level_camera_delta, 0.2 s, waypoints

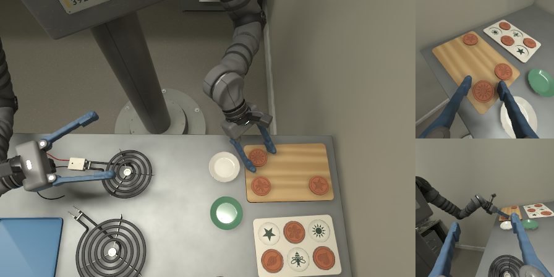R -236 598 194, 93 7 36, 35 13 -93, 124. L 147 788 220, 45 74 -50, -74 0 -67, 65. Camera 826, 0 94 33, 100 0 0

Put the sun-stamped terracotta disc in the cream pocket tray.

L500504500500500500500
